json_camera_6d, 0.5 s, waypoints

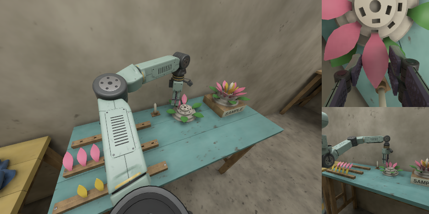R 89 -41 685, -3 77 64, -5 64 -77, 38. Base. Camera 1348, 0 -76 -65
{"arm": {"position": [0.089, -0.041, 0.685], "rotation": [0.998, 0.061, -0.021, -0.055, 0.639, -0.767], "gripper": 0.038}, "base": [0.000, 0.000, 0.000]}

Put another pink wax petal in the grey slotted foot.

{"arm": {"position": [0.090, -0.036, 0.690], "rotation": [0.997, 0.059, -0.045, -0.073, 0.639, -0.766], "gripper": 0.037}, "base": [0.000, 0.000, 0.000]}
